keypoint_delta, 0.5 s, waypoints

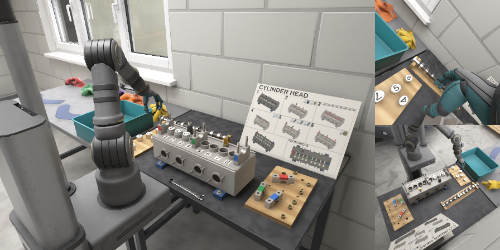R -180 464 1113, 0 100 -1, 67 1 74, 50, tips 13 8 105, 20 71 105, 5 71 105. Base. Camera 1433, -2 44 90, 100 5 0

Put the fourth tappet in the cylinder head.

R486614515502499494496499510t500500500i500500500m500500500 B500500500
